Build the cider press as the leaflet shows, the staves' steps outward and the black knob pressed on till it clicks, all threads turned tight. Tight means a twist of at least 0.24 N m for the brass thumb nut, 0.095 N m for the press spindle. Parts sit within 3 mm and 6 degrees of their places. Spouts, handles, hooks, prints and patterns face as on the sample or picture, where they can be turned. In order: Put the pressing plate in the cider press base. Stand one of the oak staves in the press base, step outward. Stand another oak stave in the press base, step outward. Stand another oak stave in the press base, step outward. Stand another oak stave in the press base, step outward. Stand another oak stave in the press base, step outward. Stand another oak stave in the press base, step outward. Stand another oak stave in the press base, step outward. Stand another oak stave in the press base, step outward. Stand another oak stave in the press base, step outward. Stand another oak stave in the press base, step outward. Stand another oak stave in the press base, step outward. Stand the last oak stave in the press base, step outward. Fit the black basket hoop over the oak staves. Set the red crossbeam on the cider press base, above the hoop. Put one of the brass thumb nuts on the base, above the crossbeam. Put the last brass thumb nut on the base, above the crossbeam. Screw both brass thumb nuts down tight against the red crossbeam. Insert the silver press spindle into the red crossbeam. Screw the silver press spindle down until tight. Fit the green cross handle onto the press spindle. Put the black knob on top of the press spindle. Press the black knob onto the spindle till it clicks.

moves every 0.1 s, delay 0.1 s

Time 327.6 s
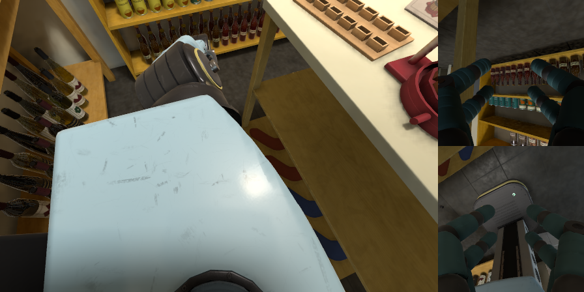C565 R564571214500600499487499401034t519475631i519525631m481525631r481474631e570521138 L504686383523562575404500529044t519530631i519470631m481471631r481529631e482577353 E572566

R499527499e500528500 L500526500e500527500
R499527499e500528500 L500527500e500527500
R499528499e500528500 L500527500e500528500
R500528499e500528500 L499527500e500528500
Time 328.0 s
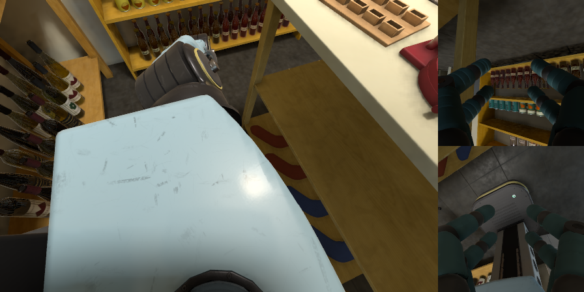C565 R564571214500600499487499401034t519475631i519525631m481525631r481474631e570521138 L505686383523562575404500529044t519530631i519470631m481471631r481529631e482577353 E572566

R500527499e500527500 L499526500e500527500
R500526499e500527500 L499526500e500527500
R499526499e500527500 L500526500e500527500
R499526499e500527500 L500527499e500527500
